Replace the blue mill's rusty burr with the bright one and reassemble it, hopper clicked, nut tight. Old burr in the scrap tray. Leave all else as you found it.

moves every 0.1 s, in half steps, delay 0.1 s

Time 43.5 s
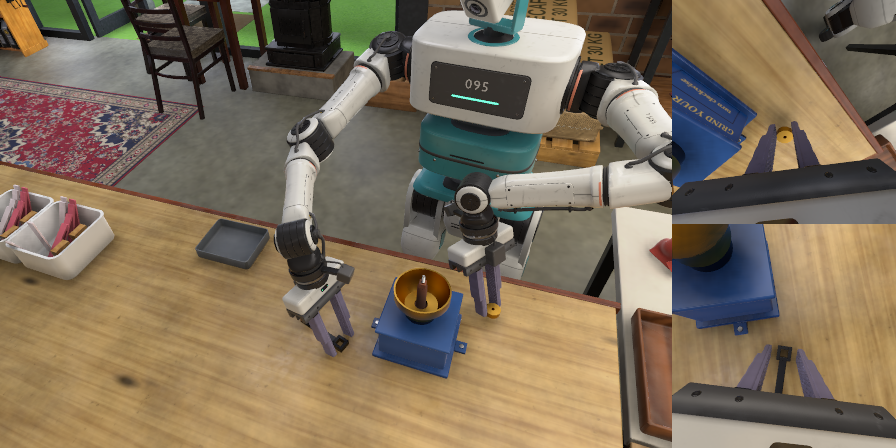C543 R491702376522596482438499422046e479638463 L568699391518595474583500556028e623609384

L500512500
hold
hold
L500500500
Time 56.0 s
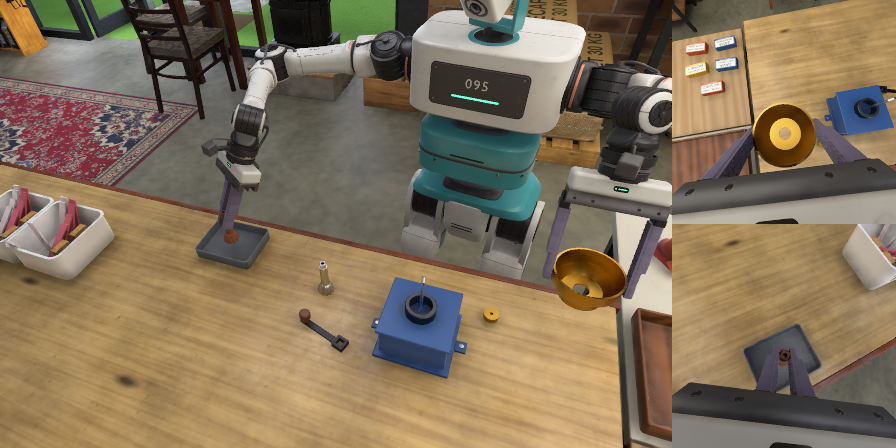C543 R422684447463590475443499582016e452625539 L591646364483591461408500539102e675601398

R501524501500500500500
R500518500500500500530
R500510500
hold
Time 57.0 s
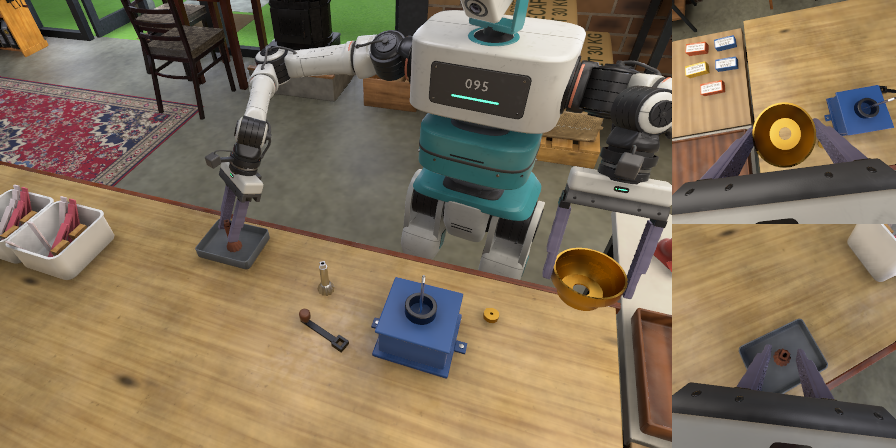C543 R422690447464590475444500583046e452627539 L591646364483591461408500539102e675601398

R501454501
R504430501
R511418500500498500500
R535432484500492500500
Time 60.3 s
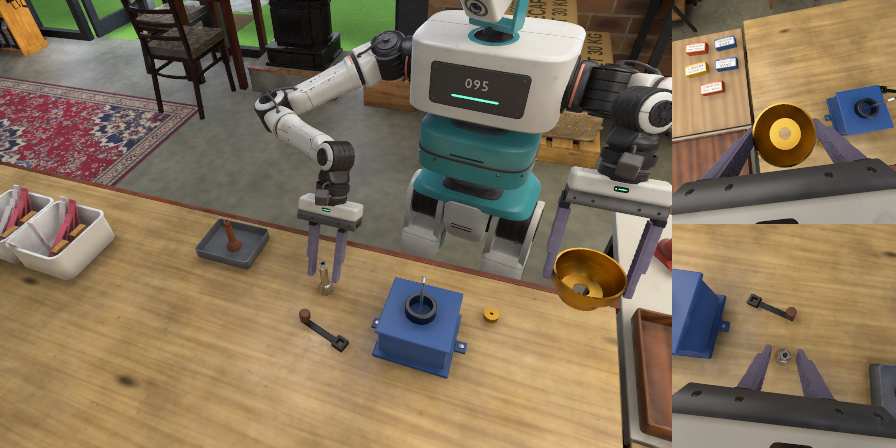C543 R482691411484590459407500538046e455639502 L591646364483591461408500539102e675601398

hold
R500500500500500500460
R500500500500500500460
R500500500500500500460
hold
R500500500500500500466
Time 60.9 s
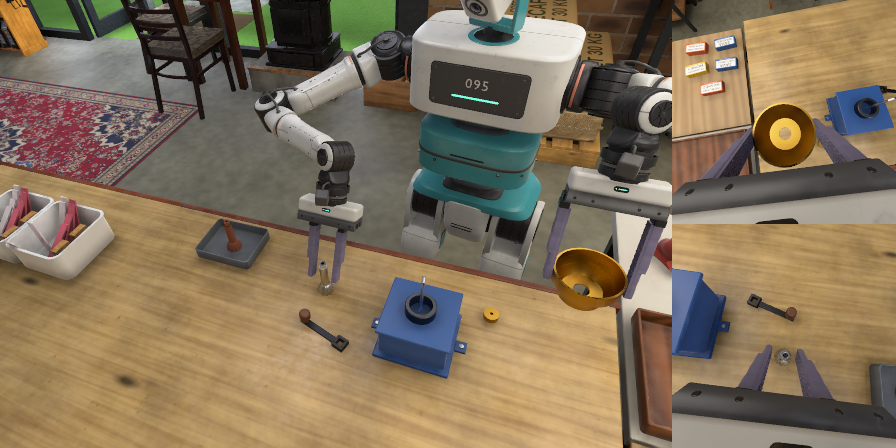C543 R482691411484590459407500538034e455639502 L591646364483591461408500539102e675601398

hold
R500496500
R500478500
R500452500500498500500
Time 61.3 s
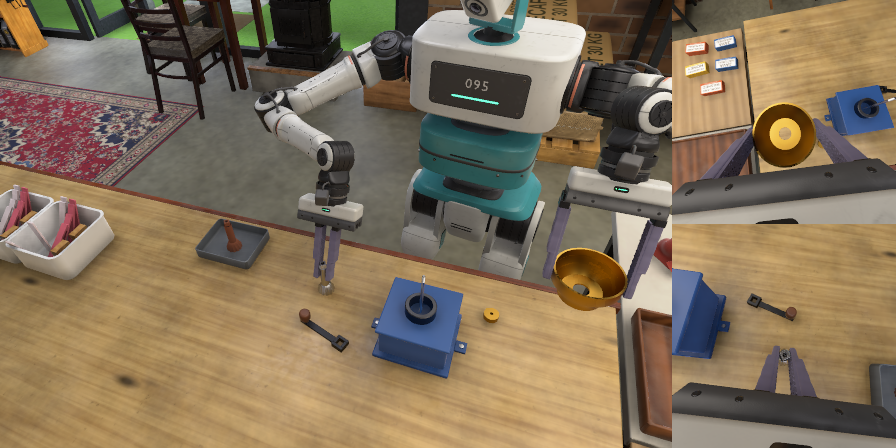C543 R482691411484590460407500538017e455639502 L591646364483591461408500539102e675601398

R503428500500486500500
R504410499500474500500
R506402497500468500500
R511400491500466500500
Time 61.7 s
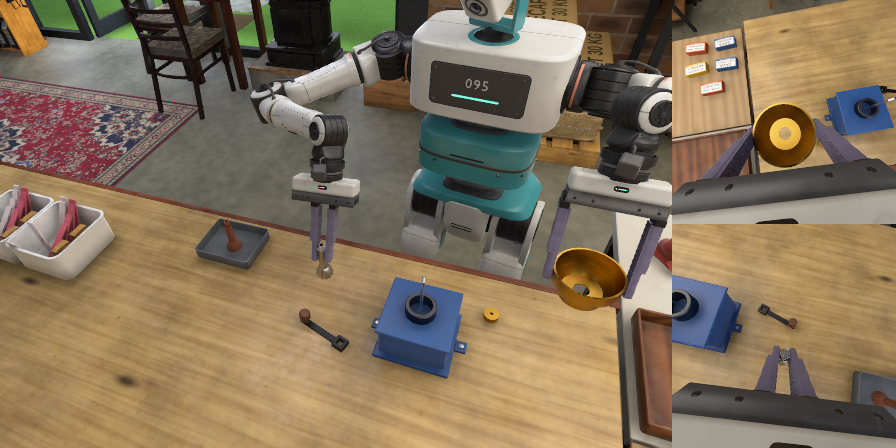C543 R483674410489590458403500525017e453633502 L591646364483591461408500539102e675601398

R524402484500464500500
R538408476500464500500
R554420466500464500500
R565432457500464500500
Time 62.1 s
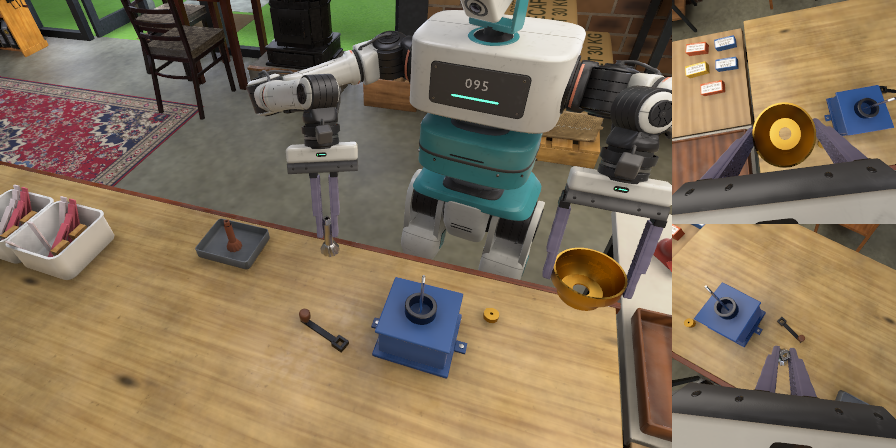C543 R489653406501590457400500498017e453625496 L591646364484591461408500539102e675601398

R575448450500464500500
R582462446499466501500
R586472444497466500500
R587476443499464499500
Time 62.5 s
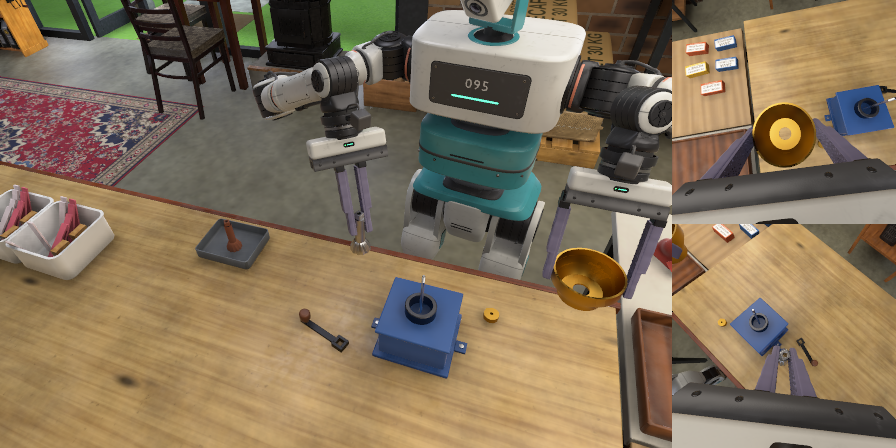C543 R506643395512590459404500471017e461618480 L591646364484591461408500539102e675601398

R586478444499464499500
R583480444497466500500
R573486451497470500500
R559494463500476500500
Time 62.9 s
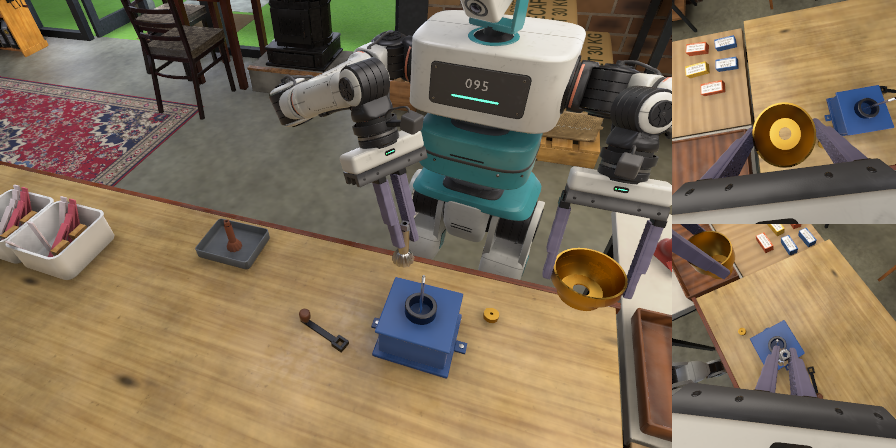C543 R525638383524590464416500446017e473614465 L591646364484591461408500539102e675601398

R535508476500486500500
R515520490
R503516497
hold
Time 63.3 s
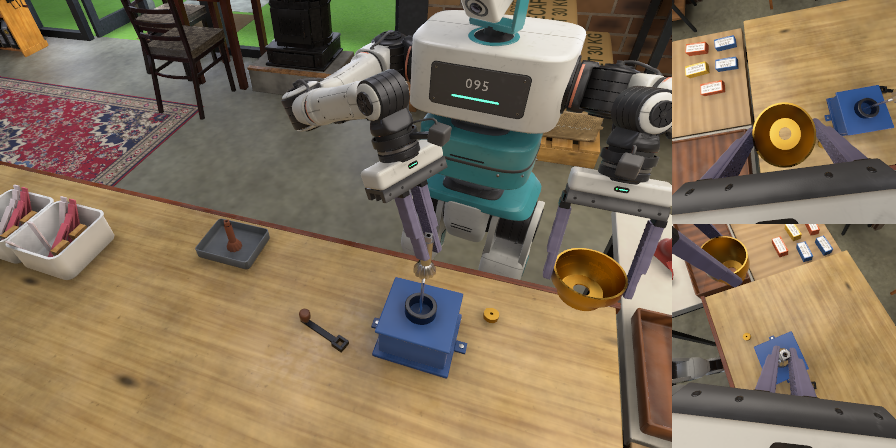C543 R532641379526590466421500439017e480613459 L591646364483591461408500539102e675601398

hold
hold
R499506501499500499500
R499514501
R499518501
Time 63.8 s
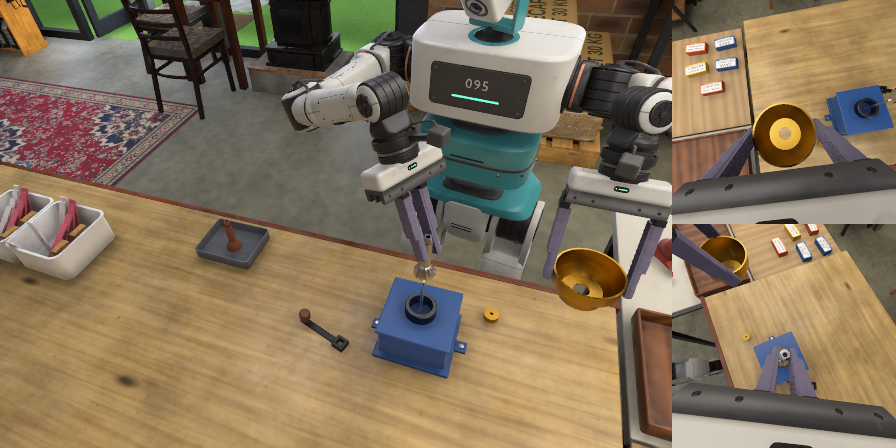C543 R532642378527590466421500439017e479614459 L591646364483591461408500539102e675601398

R500518500
R500526500
R500538500
R500552500
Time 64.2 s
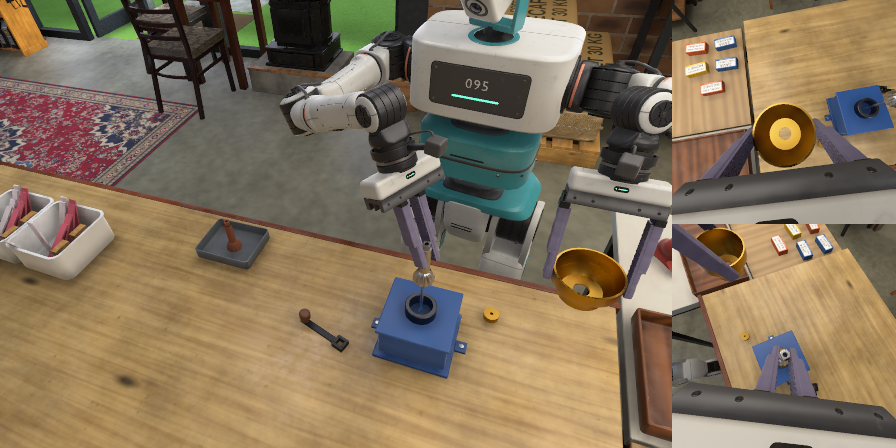C543 R532646378527590465421500439017e478617460 L591646364483591461408500539102e675601398

R500564500
R500566500
R500564500
R501550501
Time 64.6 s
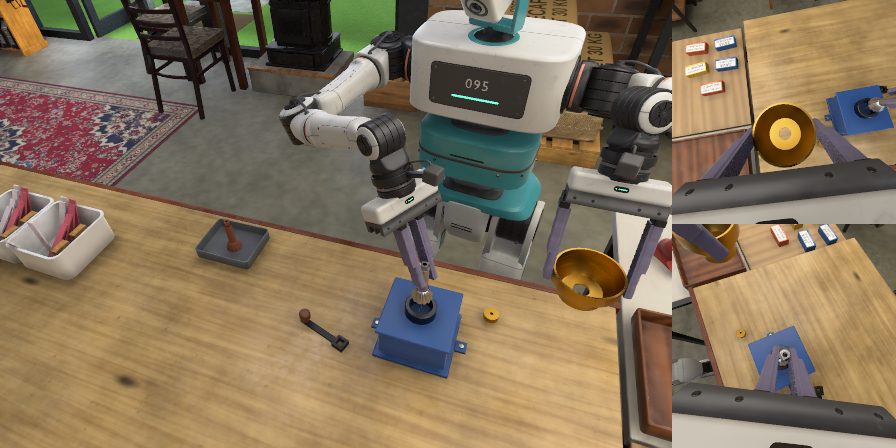C543 R532660378527590465421500439017e476624462 L591646364483591461408500539102e675601398

R500536500
R500526500
R500520500
R500510500
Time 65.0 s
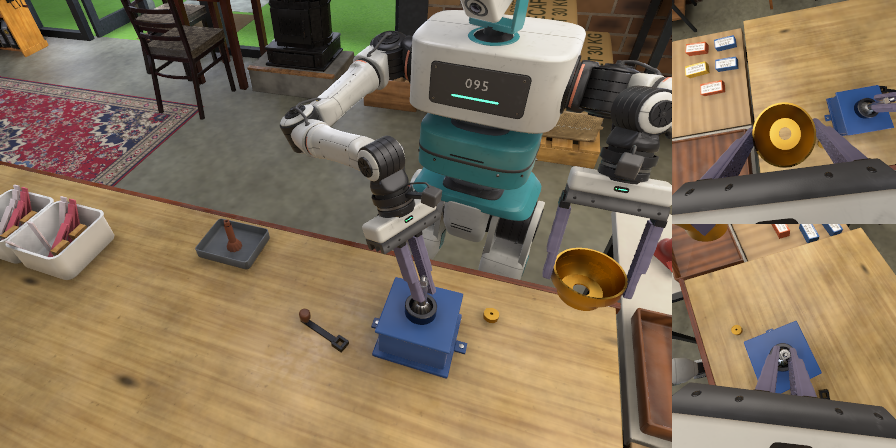C543 R532669378527590465421500439017e476629463 L591646364483591461408500539102e675601398

hold
hold
R500502500500500500529
hold
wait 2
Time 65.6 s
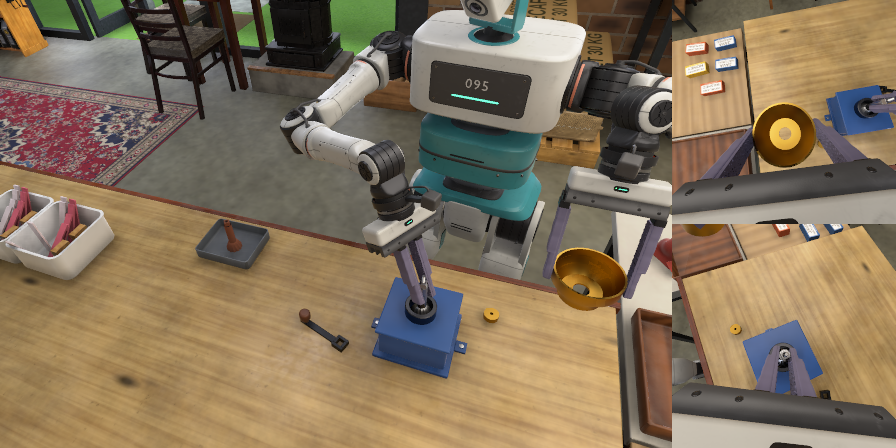C543 R532670378527590465421500439017e476630463 L591646364483591461408500539102e675601398

R500500500
hold
R499488501
R497466503
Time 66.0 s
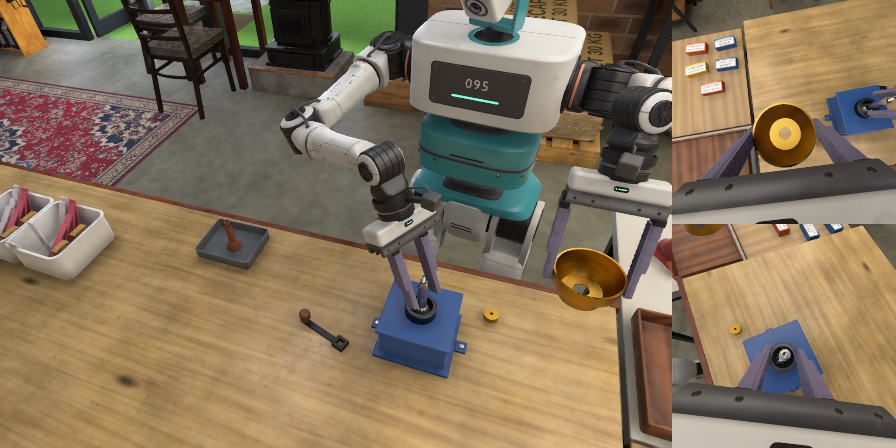C543 R532670378527590465421500439046e476630463 L591646364483591461408500539102e675601398

R496440504 L487498504500502500500
R497420506 L466496509500508500500
R479422504501498501500 L438494515500514500500
R445442499503496503500 L414492519499518501500
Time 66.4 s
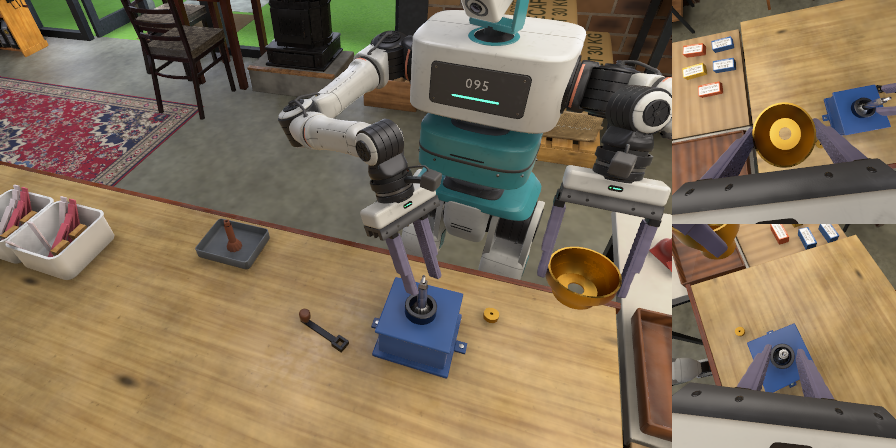C543 R531658379527590465421500439046e476624463 L587646364483591462409500541102e672600397

R417468493503492503500 L397490522499522501500
R402488491504490504500 L393488523500524500500e418470475
R401504489504490504500 L394488525500526500500
R401512489504490504500 L397488525499526501500
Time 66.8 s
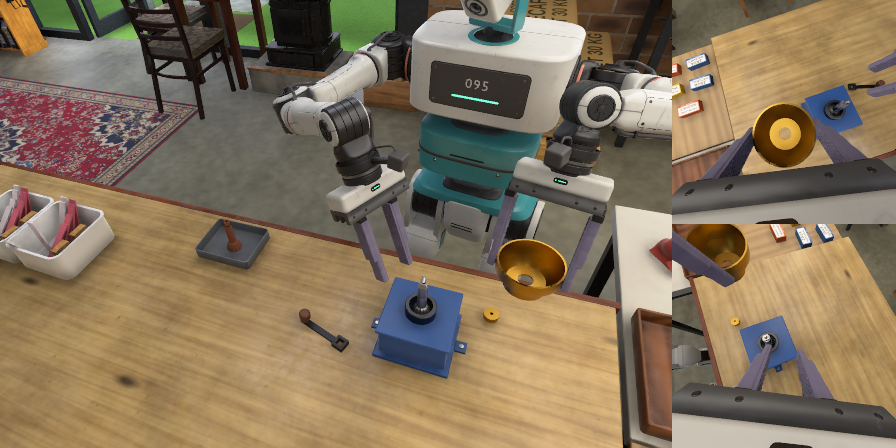C543 R515650378527591469424500435046e473618464 L566644369477591465417500555102e656595391

R409530492506490506500 L394490525499524501500
R422556493504490507500 L394490525499524501500
R442578493504490507500 L401492523500524503500
R465592496504490507500 L414496522500520503500
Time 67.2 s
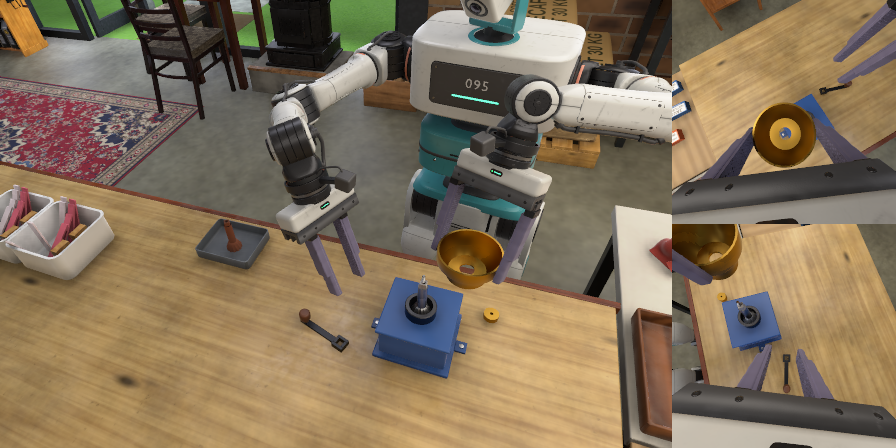C543 R496657376526593475430500429046e473618465 L543642375471591470428501570102e637592388

R486598500504490507500 L439506516499514501500
R496596501503492506500 L468520507
R499580501504492504500 L490522501500502500500
R500556500503494503500 L500512500
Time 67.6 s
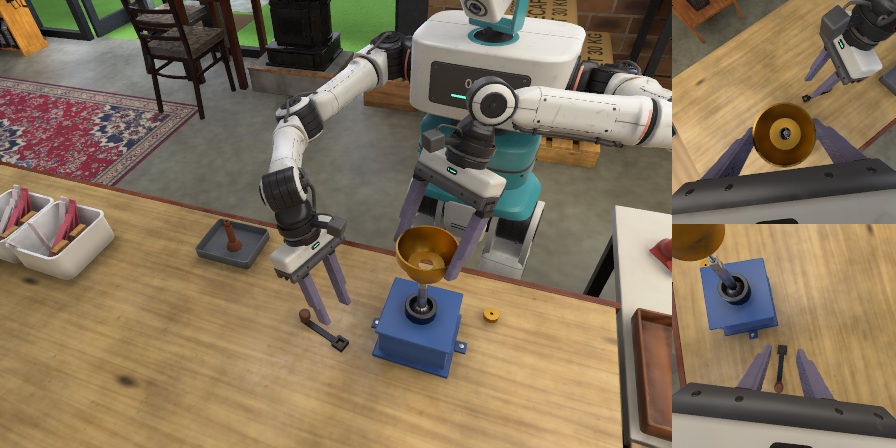C543 R490678376524595480435500424046e474626464 L529643378467590473436500577102e625592388

R503532500
R501514501
hold
hold
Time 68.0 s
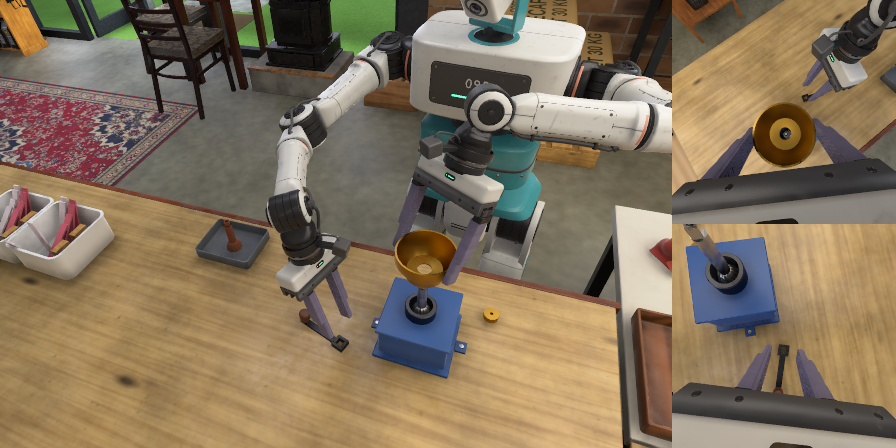C543 R491686376523596481437500422046e476629463 L529645378467591473437500577102e625593387

hold
hold
R499518499 L499512501
R499540499501498501500 L499528501e503508497
R501552499 L500546500501500501500e504514496
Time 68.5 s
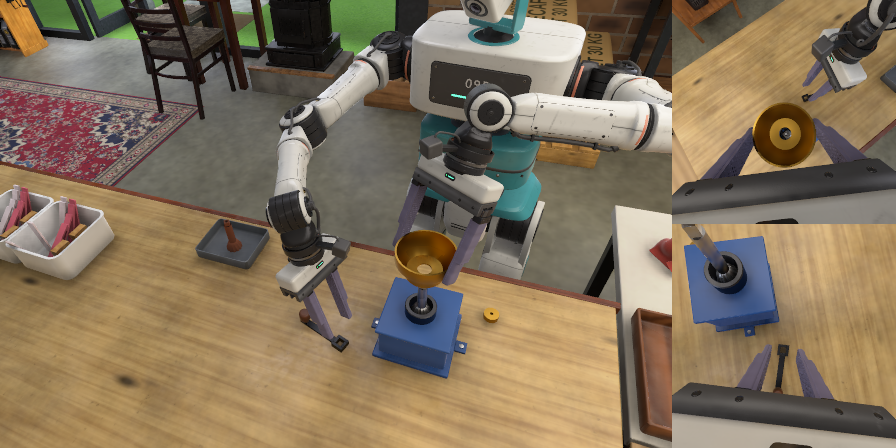C543 R491688376523596481437500422046e476630463 L529646378467591473437500577102e625594387

R503552497 L500556500
R501548499 L501564501
R501540499 L501564501
R500524500 L500560500
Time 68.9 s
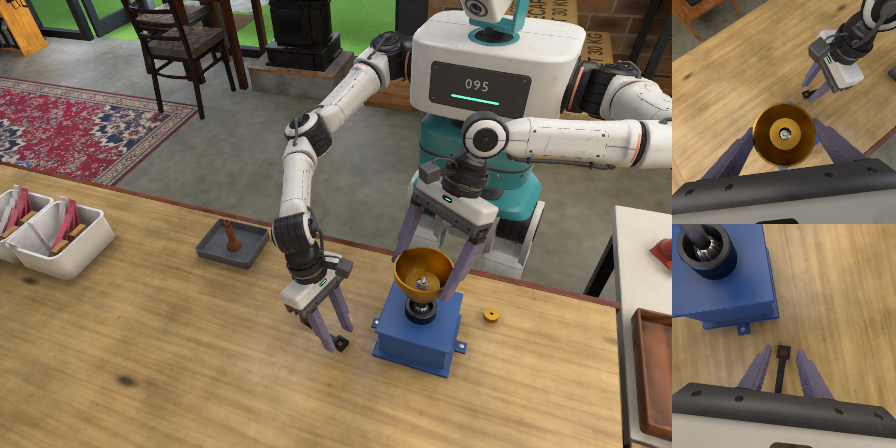C543 R491699376523596482438500422046e478634463 L529658378467591473437500577102e626598386

L500554500
L501540501
L501526501
L500522500
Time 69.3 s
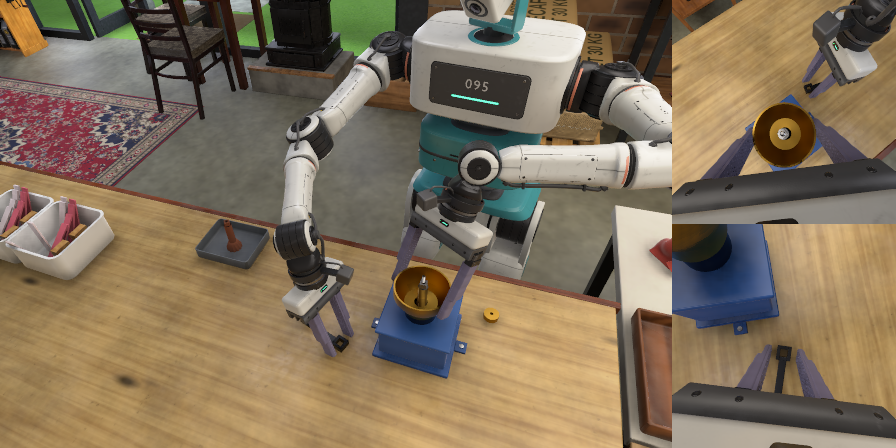C543 R491702376523596482438500422046e479636463 L529670378467591473437500577102e625604385

L500524500
L500532500
L500540500
L500540500
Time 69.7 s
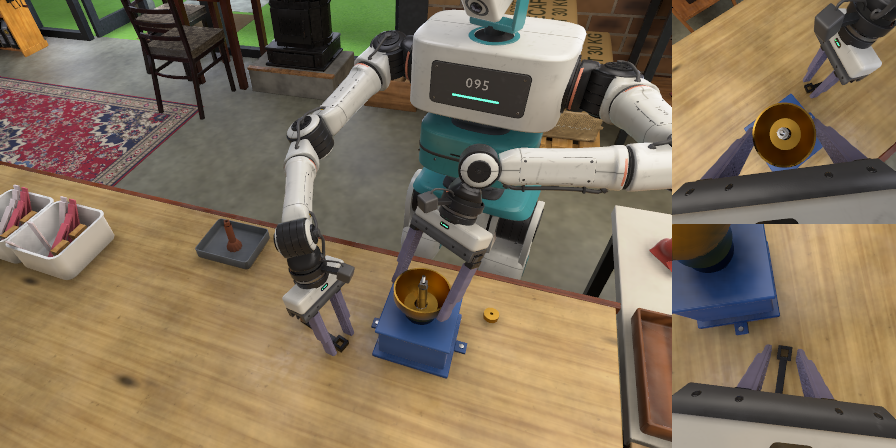C543 R491701376522596482438500422046e479636463 L529671378466590472437500577102e626605385

hold
hold
hold
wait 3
R496504493
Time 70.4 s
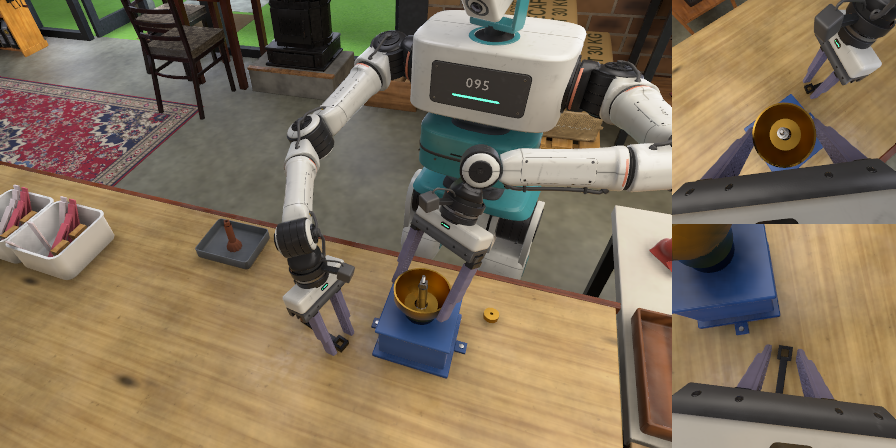C543 R491701376522596482438500422046e479636463 L529671378465589472437500578102e626605385

R494506492
hold
hold
L500528500
L500518500
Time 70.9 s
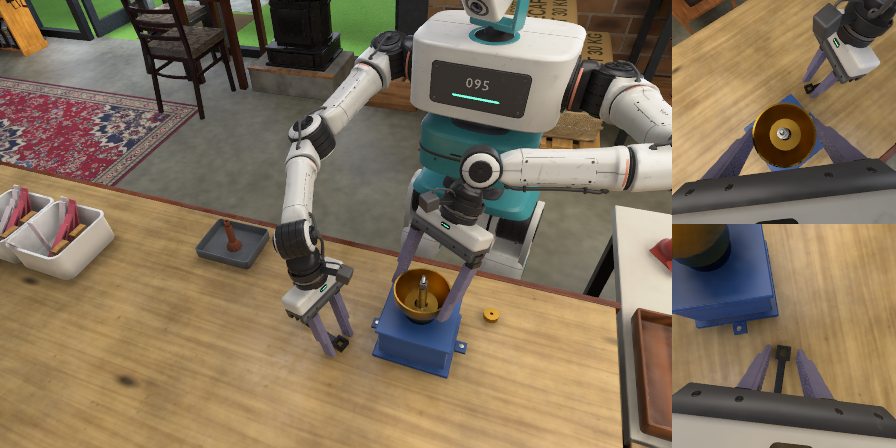C543 R491702375522596482438500422046e479635462 L529671378465589472437500578102e626605385

L500506500
L500498500
R500500500 L500496500
hold
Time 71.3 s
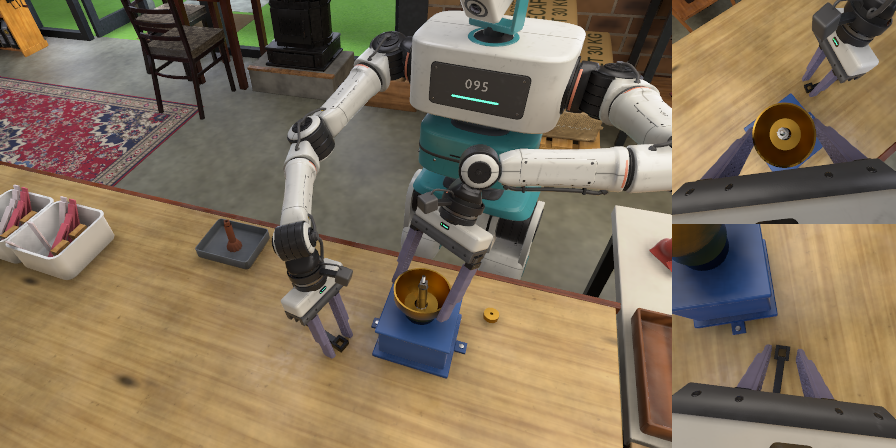C543 R490702375523596482438500422046e479636462 L529671378466590473437500578102e626605385

hold
hold
R500502500500500500460 L500496500501498499526
R500502500500500500460
R500500500500500500460
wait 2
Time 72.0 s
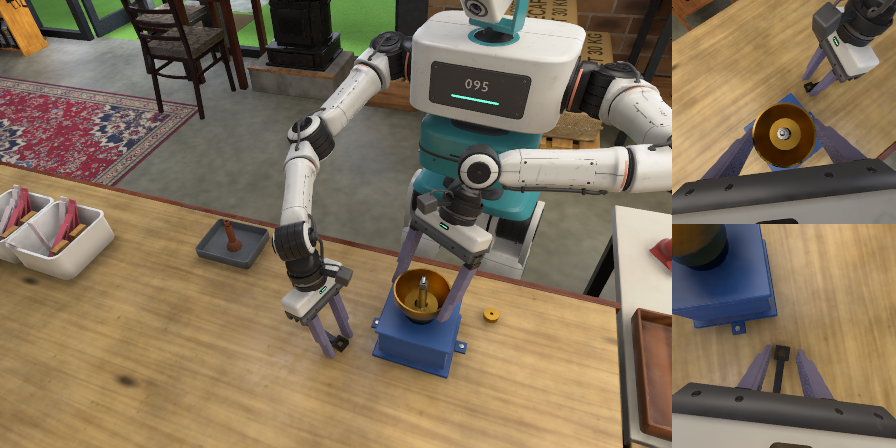C543 R490702375523596482438500422046e479635462 L529670378467590473437500578108e626605385

hold
R500502500500500500471
hold
R500490500 L501492501
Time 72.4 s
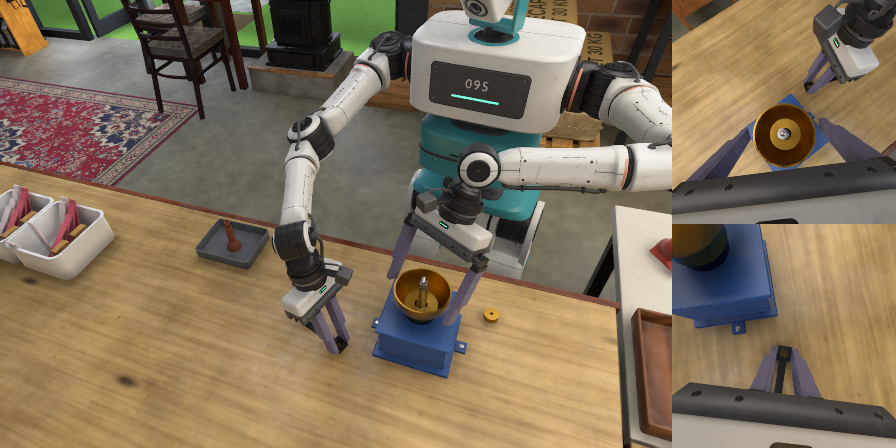C543 R490702375522596482438500422025e479635462 L529670378467591473436500577128e625604385

R500468500 L504472504e506480503
R500436500500496500500 L507446507e509466506
R501412501500492500500 L513424510
R501400501500488500500 L530424513501500499460
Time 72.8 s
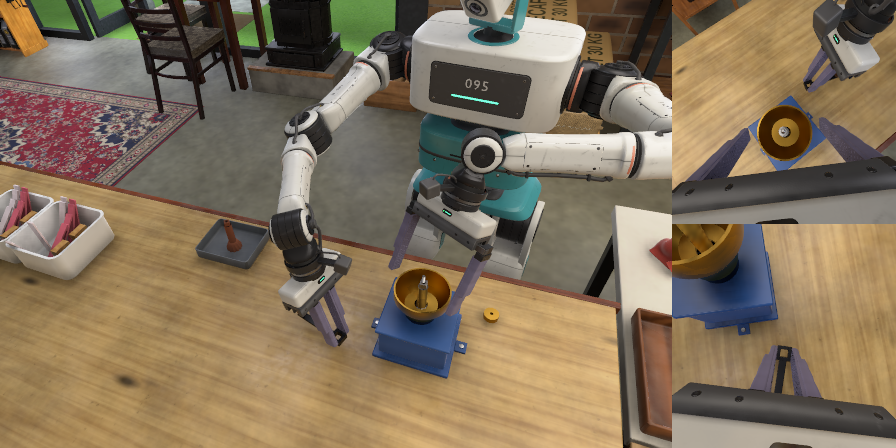C543 R490692375523596482439500421025e478632462 L530662379467591473436500577128e626600385

R501396501501486501500 L555442518506498494460
R504394501501486501500 L578466521510496490460
R506394503500488500500 L592490521513494487500
R518398504500488500500 L598510521513492484500
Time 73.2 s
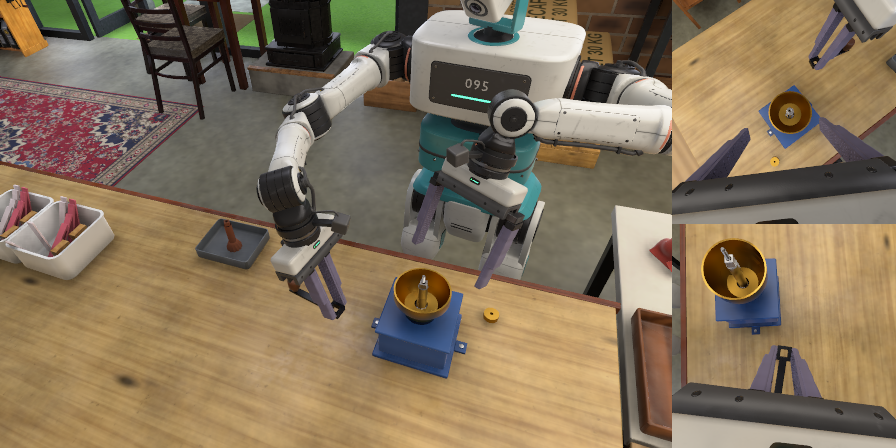C543 R491669375524596485447500415025e479620460 L543650383472593477435499576122e635595387

R538408504500488500500 L596528519514492483460
R564426507500486500500 L586548518515492484460
R585452508501486501500 L569570515515492484475
R599476511501488501500 L547584512514492486500e514528497
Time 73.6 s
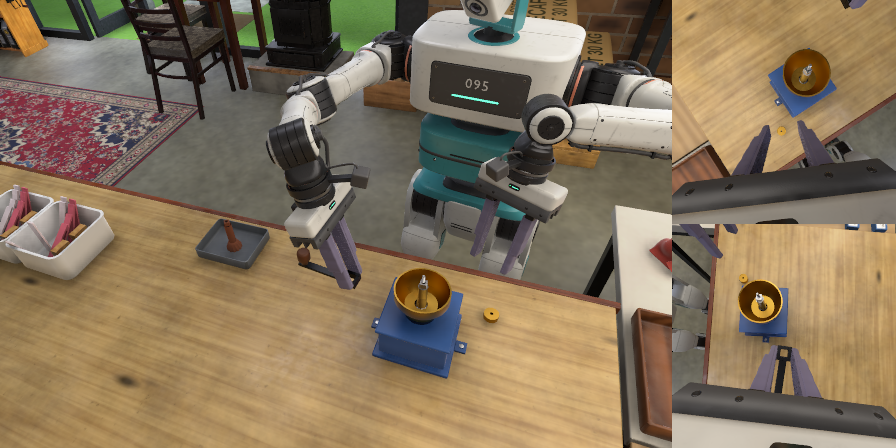C543 R501651377525596487456499410025e482610457 L563658387483598486430499572046e648598388

R605494511501488499500 L526592508514492486500e493528493
R599500511500488497500 L514594506514494486500e479530490
R589504509501488499500 L507592504511494486500e472534489
R569510507500490500500 L503576503508494489500
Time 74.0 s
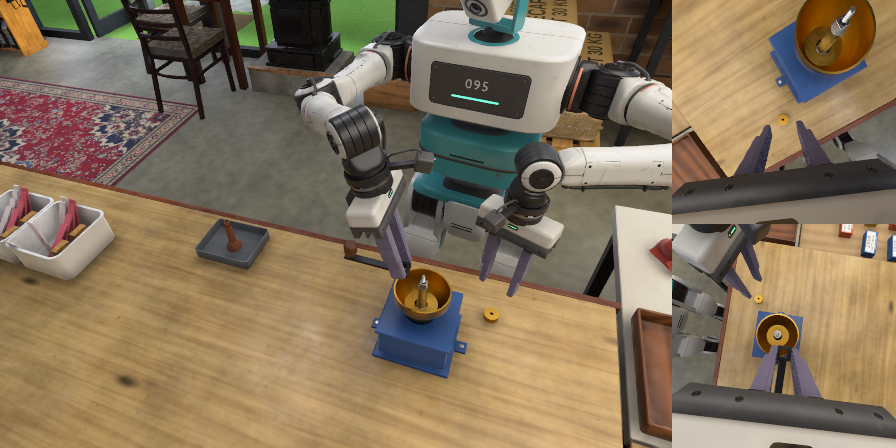C543 R523649379526596490464500407025e487610454 L569678389495600496426499568046e648604386

R538518504 L501552501507496493500
R514518503 L501530501504498496500
R503510500
L500502500
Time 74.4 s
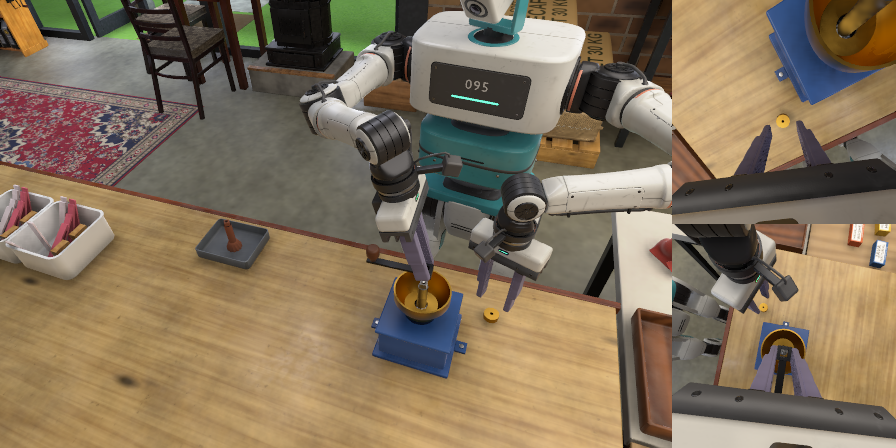C543 R531652380527596490467500405025e489612453 L569689389500600500425500566046e643610385

R500500500 L500500500
hold
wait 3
R500498503
R501498504
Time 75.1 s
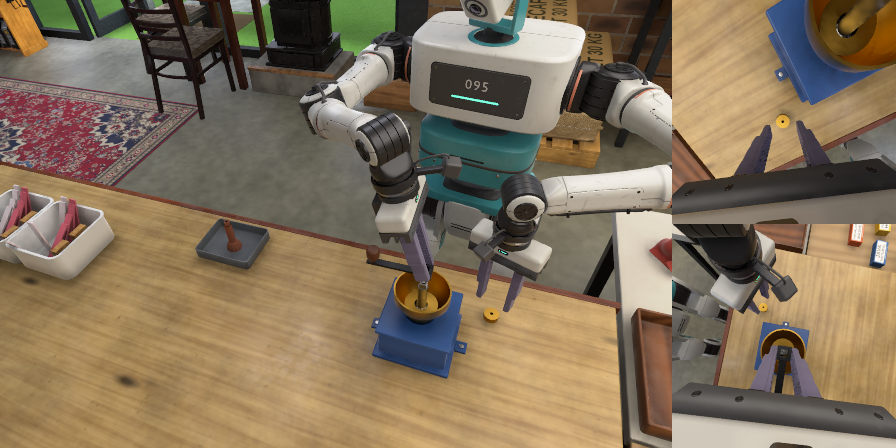C543 R531653380527596490467500405025e489613453 L569689389500600500425500566046e643610385

hold
hold
R499508499501498499500 L500518500500496500500
R497518497 L501536499500494500500
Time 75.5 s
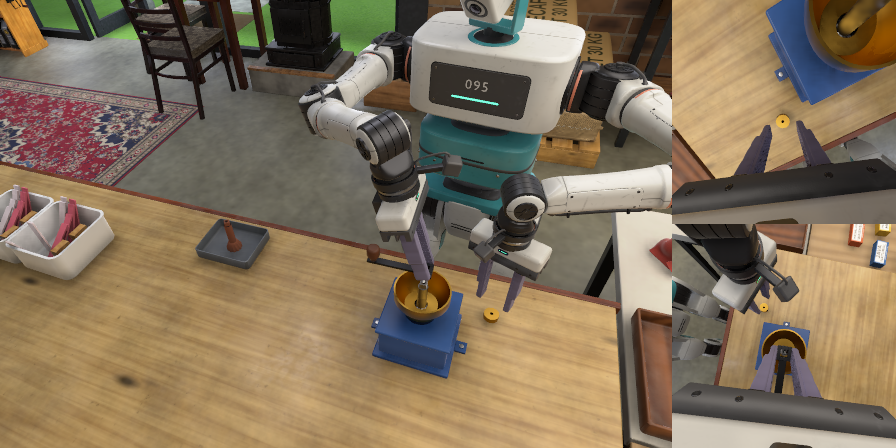C543 R531652380527596490467500405025e489613453 L569689389500600500425500566046e643610385

R500524497 L501546499500492500500
R501526499 L500546497500492500500
R500522500 L500542497500492500500
R499518501 L500536497500494500500
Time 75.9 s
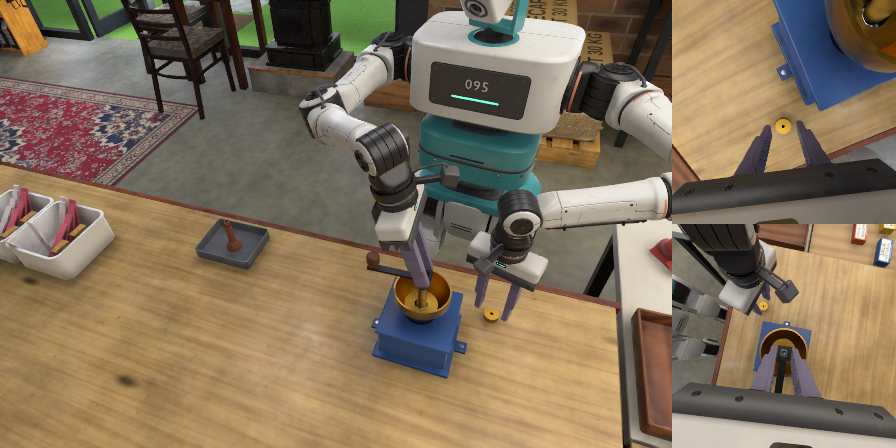C543 R531657380528596491468500405025e489615453 L569698389500600500421500561046e642614384

R500514500 L501520499
R500514500
R500508500
hold
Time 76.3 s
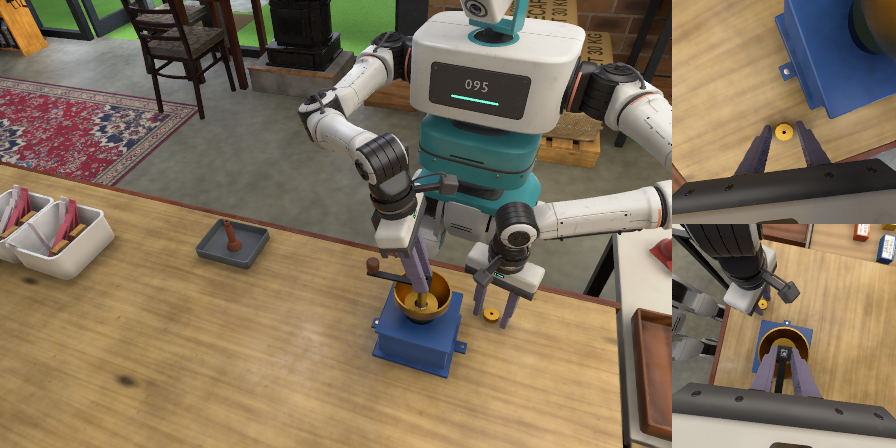C543 R531661380528596491468500405025e488617453 L569703389501600500419500559046e642617384

hold
R500500500500498500521 L500500500500498500460
L500500500500498500460
L500500500500500500460
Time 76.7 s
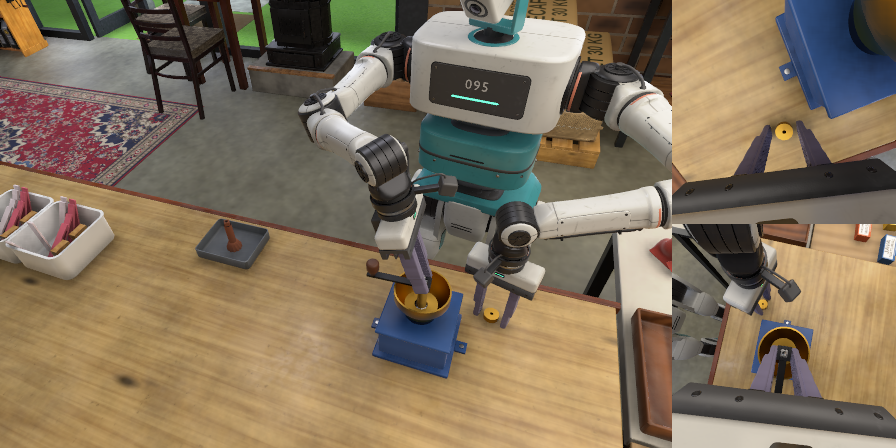C543 R531661380528596491469500405025e488618453 L569702389500600500419500559046e642616384

L499500501500500500460
L500500500500500500490
L500500500500500500490
R500490500 L500500500500500500490
R499470501
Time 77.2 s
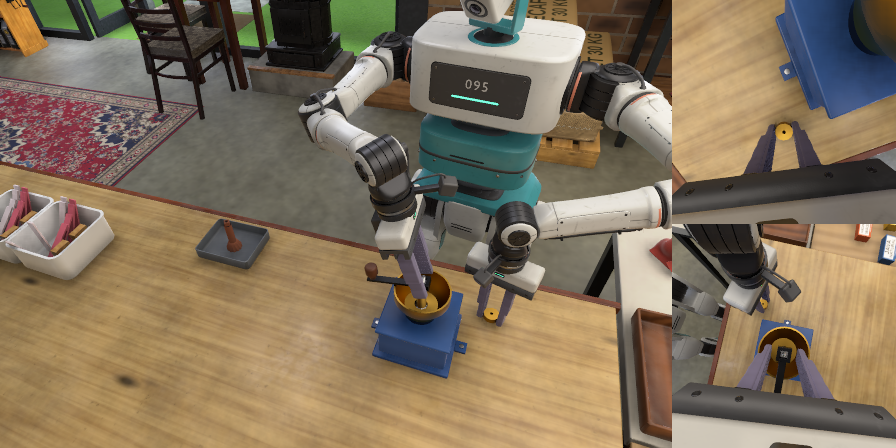C543 R531661380528596491469500405046e488617453 L569702389500600500419500559030e642616384

R494446503 L500488500500498500500
R490426504 L500466500500494500500
R482430513500510500500e492472509 L500440500499478501500
R470450521499528499500 L501416501500452500500
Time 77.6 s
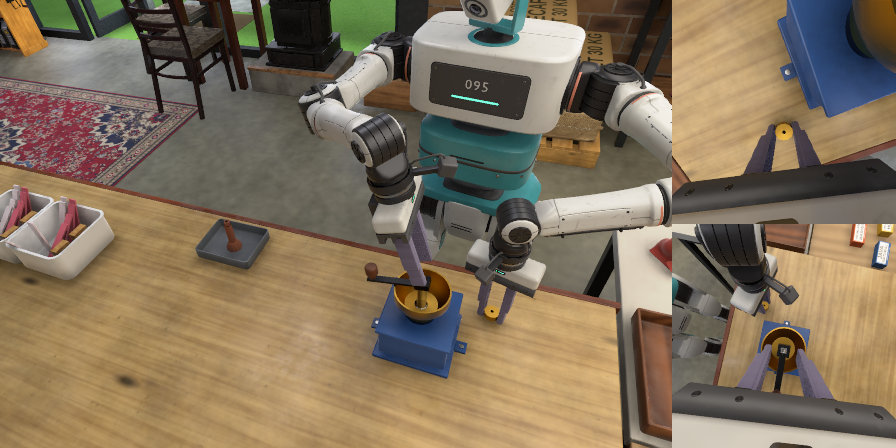C543 R530650380528596491469500405046e489611453 L569699389500600500418500557030e642615384

R458470526496542499500 L500402500500434500500e509450506
R451484530496548499500 L500398500501430499500
R451490533497550497500 L499398501501428499500
R451492533497550497500 L497398500500428500500
